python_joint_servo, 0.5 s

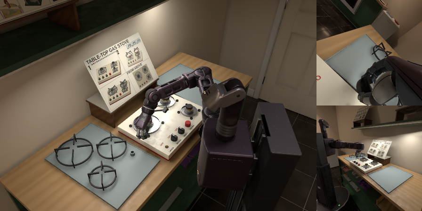R joints 80 87 -93 118 108 -49 -44, 379 -272 901, 1 -1 -100, 44 90 0, 29, tips 13 18 104, 21 59 105, 5 59 105, -8 34 48, -18 34 44. Torso joints 632. Base. Camera 196 664 1873, 9 -77 -64, -99 -12 0
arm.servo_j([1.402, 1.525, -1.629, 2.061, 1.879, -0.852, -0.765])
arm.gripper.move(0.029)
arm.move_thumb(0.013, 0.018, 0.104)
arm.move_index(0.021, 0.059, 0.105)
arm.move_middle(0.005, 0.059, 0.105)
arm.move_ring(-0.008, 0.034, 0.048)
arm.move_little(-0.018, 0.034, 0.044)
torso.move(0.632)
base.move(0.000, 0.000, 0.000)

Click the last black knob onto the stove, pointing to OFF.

arm.servo_j([1.332, 1.649, -1.624, 2.275, 2.016, -1.053, -1.252])
arm.gripper.move(0.014)
arm.move_thumb(0.014, 0.035, 0.100)
arm.move_index(0.019, 0.050, 0.103)
arm.move_middle(0.005, 0.050, 0.102)
